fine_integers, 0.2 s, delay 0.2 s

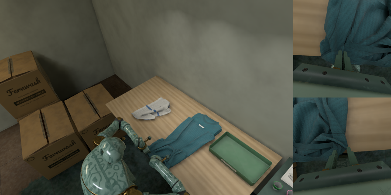R 407 -75 56, 30 5 -95, 14 -99 -1, 30. L 408 128 43, 30 -4 -95, -14 -99 -1, 4. Base. Camera 83 -649 1428, 34 66 -67, 81 -57 -14
40744,-7525,5584,-30710,-2133,-4741,3020,40772,12845,4346,30819,-2144,4843,378,0,0,0

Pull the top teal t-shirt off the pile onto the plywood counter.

40278,-7828,10359,-30689,-2247,-4735,3020,40757,12851,4353,30818,-2144,4838,410,17,1,0
